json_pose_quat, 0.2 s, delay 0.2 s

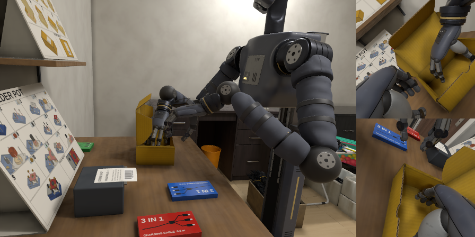R 477 -18 821, 0 0 -100, 48 88 0, 94, tips 15 -7 124, 21 101 126, 4 102 125, -12 102 121, -28 101 104. L 443 118 903, 25 -11 -96, -87 40 -28, 30, tips 15 -24 124, 21 -69 125, 4 -69 125, -12 -70 121, -28 -72 109. Base. Camera 621 859 1133, -23 -95 -22, -97 22 5
{"right": {"position": [0.477, -0.018, 0.821], "rotation": [0.001, 0.250, 0.968, 0.002], "gripper": 0.094, "thumb": [0.015, -0.007, 0.124], "index": [0.021, 0.101, 0.126], "middle": [0.004, 0.102, 0.125], "ring": [-0.012, 0.102, 0.121], "little": [-0.028, 0.101, 0.104]}, "left": {"position": [0.443, 0.118, 0.903], "rotation": [0.077, -0.536, 0.833, -0.117], "gripper": 0.030, "thumb": [0.015, -0.024, 0.124], "index": [0.021, -0.069, 0.125], "middle": [0.004, -0.069, 0.125], "ring": [-0.012, -0.070, 0.121], "little": [-0.028, -0.072, 0.109]}, "base": [0.000, 0.000, 0.000]}

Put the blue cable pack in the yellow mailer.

{"right": {"position": [0.476, -0.017, 0.822], "thumb": [0.015, -0.008, 0.124], "middle": [0.004, 0.102, 0.126], "ring": [-0.012, 0.101, 0.121], "little": [-0.028, 0.101, 0.105]}, "left": {"position": [0.442, 0.118, 0.903], "middle": [0.004, -0.070, 0.125]}}
